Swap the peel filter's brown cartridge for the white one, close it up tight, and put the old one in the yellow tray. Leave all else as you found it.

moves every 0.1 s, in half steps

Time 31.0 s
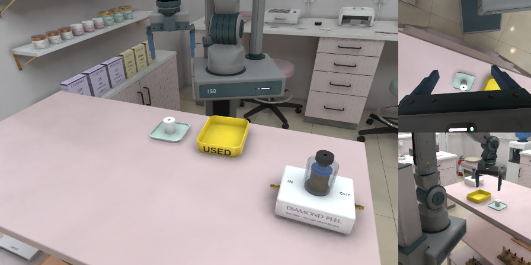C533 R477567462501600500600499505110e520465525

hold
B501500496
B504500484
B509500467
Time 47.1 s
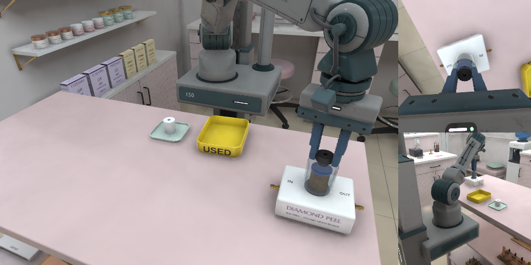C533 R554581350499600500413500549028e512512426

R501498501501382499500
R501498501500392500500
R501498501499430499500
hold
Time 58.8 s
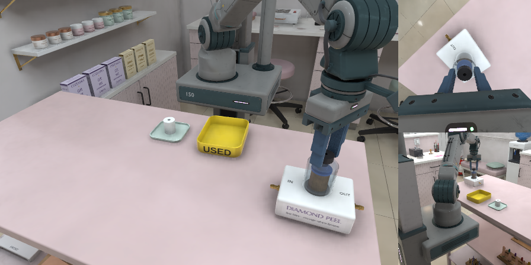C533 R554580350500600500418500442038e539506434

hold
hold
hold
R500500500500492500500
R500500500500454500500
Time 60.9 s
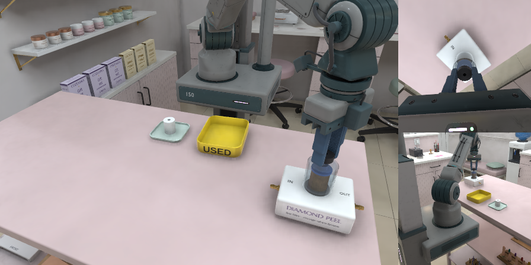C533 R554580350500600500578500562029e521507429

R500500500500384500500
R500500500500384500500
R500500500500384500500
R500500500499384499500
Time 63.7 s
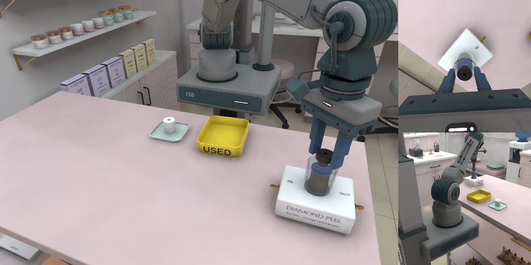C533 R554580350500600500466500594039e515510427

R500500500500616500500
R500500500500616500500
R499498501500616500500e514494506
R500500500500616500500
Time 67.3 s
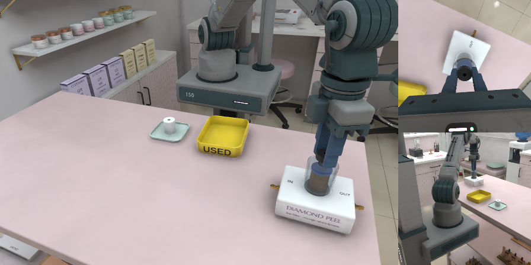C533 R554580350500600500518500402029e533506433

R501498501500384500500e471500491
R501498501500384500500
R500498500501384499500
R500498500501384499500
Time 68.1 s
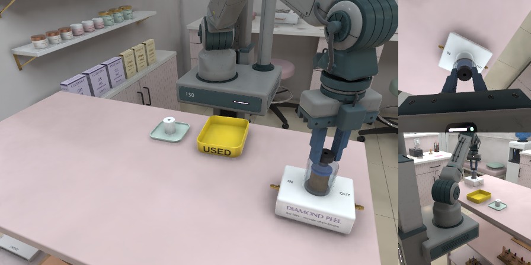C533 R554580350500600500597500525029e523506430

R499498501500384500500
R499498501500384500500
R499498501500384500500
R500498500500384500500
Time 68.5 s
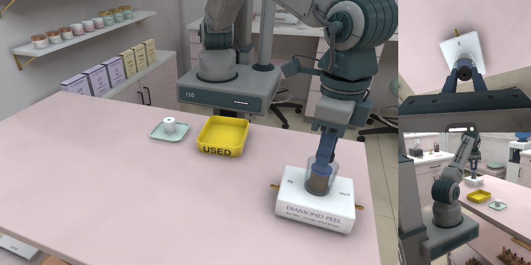C533 R554580350500600500547500588029e519508429

R500498500500384500500
R500496500500384500500
R500496500500384500500
R500498500499384499500
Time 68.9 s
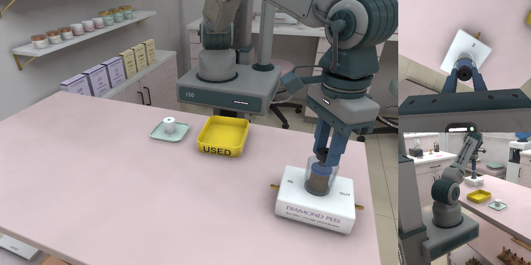C533 R554580350500600500467500594029e515510427

R500500500499384499500
R500498500500384500500e476516492
R500496500500384500500
R500498500500384500500
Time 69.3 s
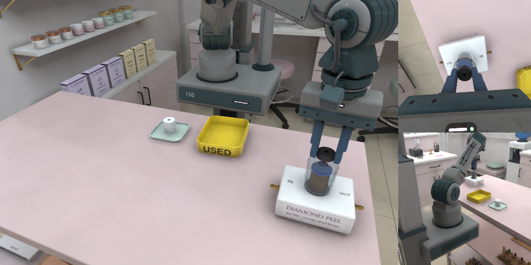C533 R554579350500600500408500540029e511513425

R500498500499390499500
R500498500499428499500
hold
hold
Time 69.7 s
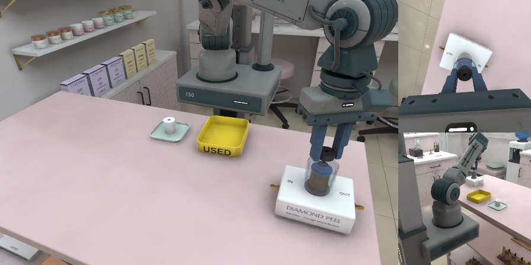C533 R554579350500600500401500488029e509514425

hold
R500500500500500500514
R500500500500500500510
hold
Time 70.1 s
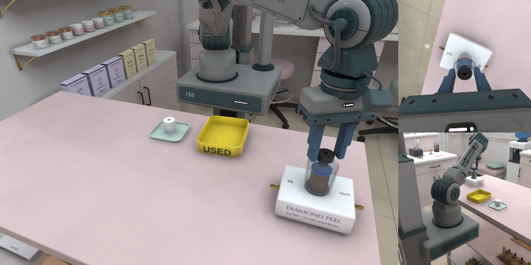C533 R554579350500600500401500489039e509514425

hold
R500500500500524500500
R500500500500566500500
R500500503501598501500
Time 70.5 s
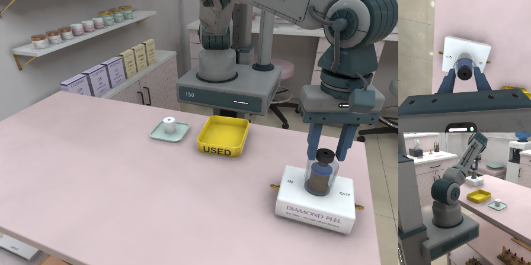C533 R555579350500600500402500518039e510513425

R500500503501610501500
R500500500500612500500
R500502500500614500500
R499502501500614500500
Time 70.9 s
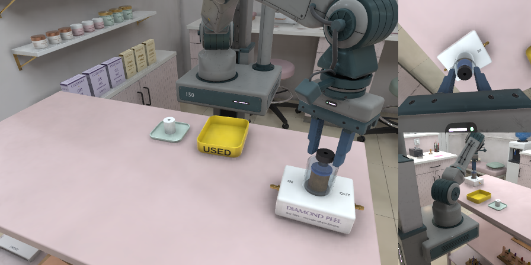C533 R554580350500600500445500583039e513511427

R500500500500612500500
R500500500500612500500
R500500500500612500500
R499500501501612501500e514496504
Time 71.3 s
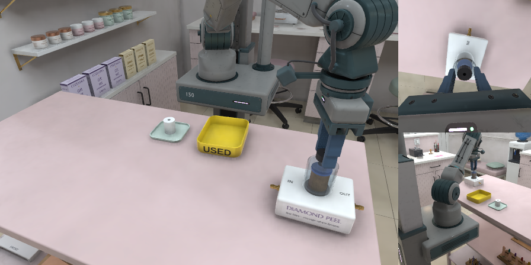C533 R554580350500600500521500598039e517508428

R500500500500612500500
R499502499501590499500
R500500500500546500500
hold
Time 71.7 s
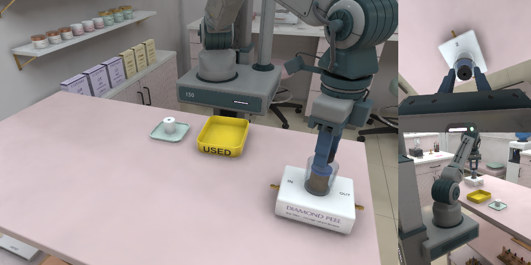C533 R554580350500600500566500576039e520508429

R499500501500500500500
hold
R500500500500500500461
hold
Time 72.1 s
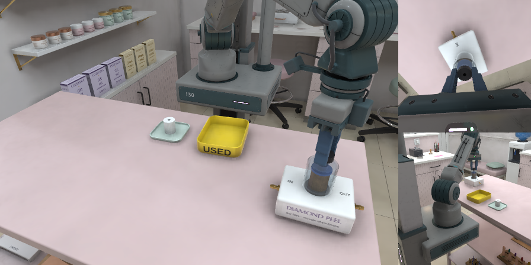C533 R554580350500600500566500575029e520507429

hold
hold
R500500500500476500500
R500500500500434500500
R501500501500400500500
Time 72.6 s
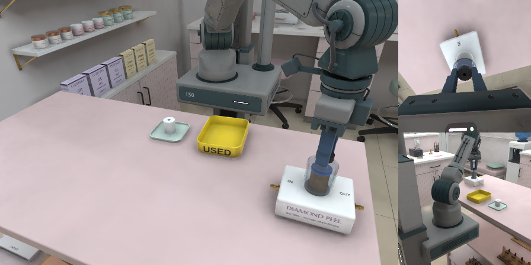C533 R554580350500600500550500587029e519508429

R501500501500386500500
R501500501500384500500
R501500501500384500500
R499500501500386500500
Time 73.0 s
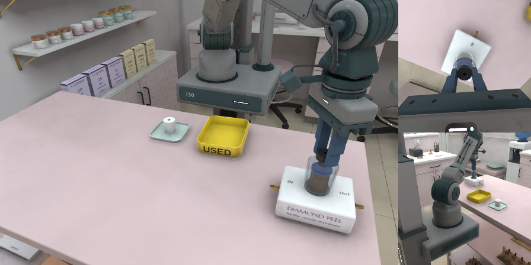C533 R555580350500600500473500596030e515510427

R499500501500384500500
R499500501500384500500
R500498500499386499500
R500496500499384499500
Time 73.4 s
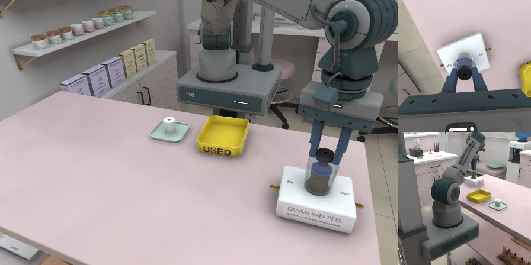C533 R555580350500600500412500548030e512512426

R499494499499384499500
R500494500500410500500
R500494500499452499500
hold
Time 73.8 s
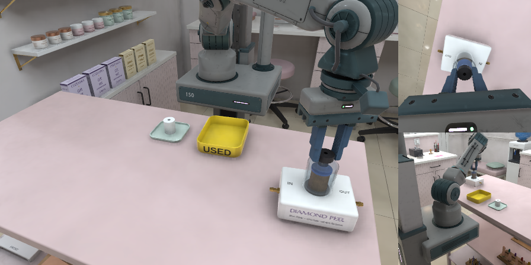C533 R554580350500600500400500491029e509514425

hold
R499500501500500500500
hold
R500504500
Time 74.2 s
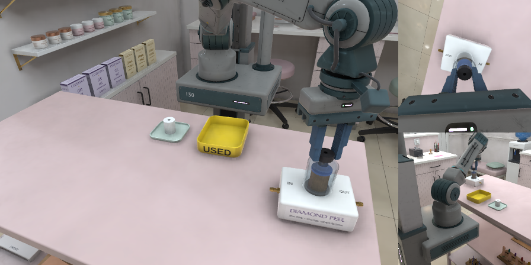C533 R554580350500600500401500490029e509513425

hold
hold
hold
R500500500500500500514
R500500500500500500510
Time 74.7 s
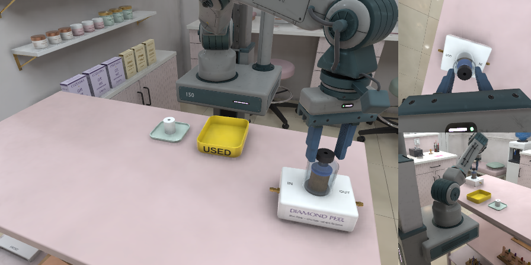C533 R554580350500600500401500490043e509514425

hold
hold
R499498501500506500500
R500498500500542500500
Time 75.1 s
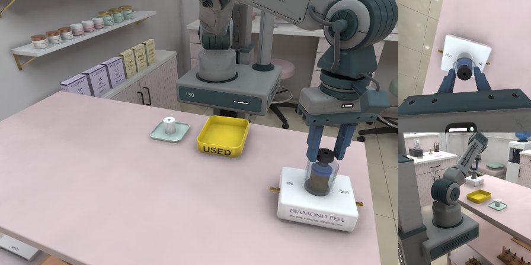C533 R554580350500600500400500494039e509514425

R500496500500582500500
R500498500500606500500
R500498500500612500500
R500500500500614500500
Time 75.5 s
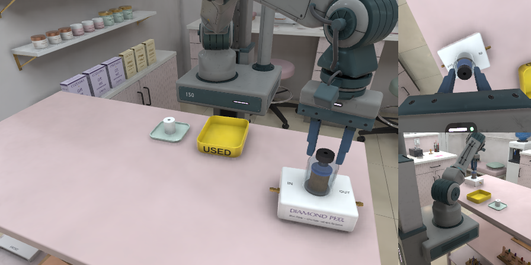C533 R554579350500600500422500563039e512511426

R500500500500614500500
R500500500501612499500
R500502500501612499500
R500502500501612501500
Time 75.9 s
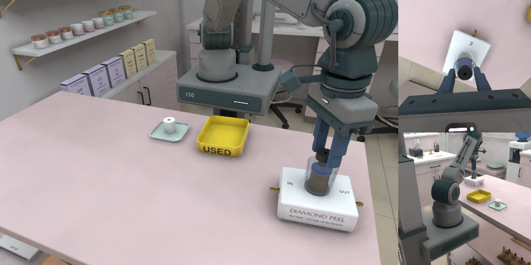C533 R554580350500600500491500600039e516509428

R499500501501612501500
R500500500500612500500
R499502501500606500500
R500502500500568500500
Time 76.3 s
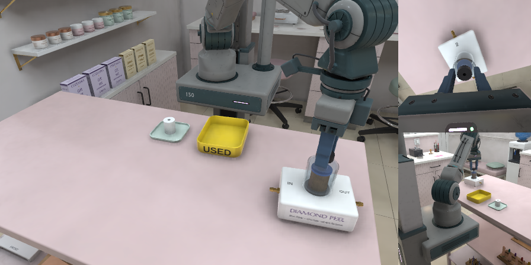C533 R554580350500600500562500578039e521507429

R500498500500526500500
R500498500500504500500
hold
hold
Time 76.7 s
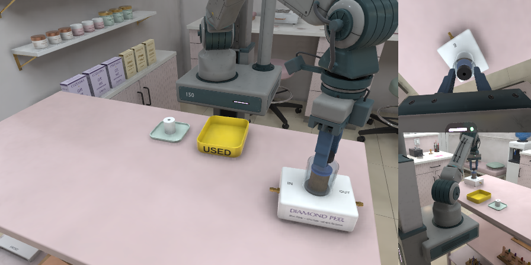C533 R555580350500600500566500575039e521507430

R499500501500500500461
hold
hold
hold
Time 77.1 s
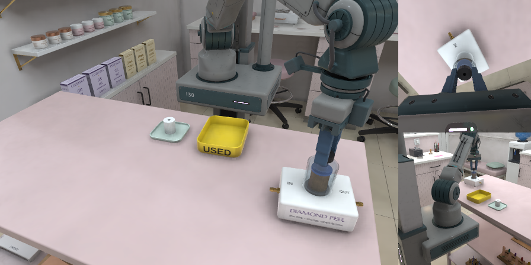C533 R554580350500600500566500575029e521507430

R500500500500492500500
R500500500500454500500
R500500500500414500500
R501500501500392500500
